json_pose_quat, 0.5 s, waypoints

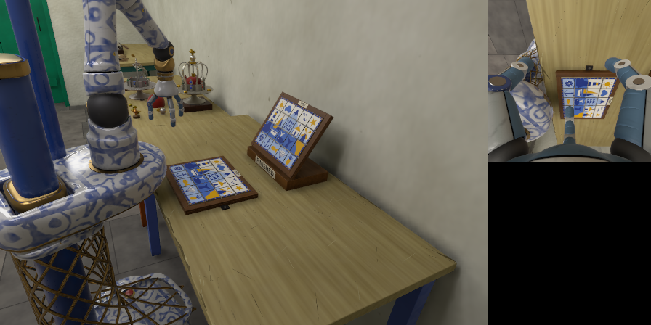R 349 149 191, -1 -1 -100, 65 -76 0, 119, tips 0 -68 147, 58 34 147, -59 34 147. Base. Camera -302 -875 626, 65 60 -47, 70 -72 4
{"arm": {"position": [0.349, 0.149, 0.191], "rotation": [0.002, 0.939, 0.345, -0.003], "gripper": 0.119, "thumb": [0.000, -0.068, 0.147], "index": [0.058, 0.034, 0.147], "middle": [-0.059, 0.034, 0.147]}, "base": [0.000, 0.000, 0.000]}

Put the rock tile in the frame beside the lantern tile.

{"arm": {"position": [0.349, 0.150, 0.192], "rotation": [0.001, 0.939, 0.345, -0.003], "thumb": [0.000, -0.068, 0.146], "index": [0.059, 0.034, 0.147], "middle": [-0.058, 0.034, 0.147]}}
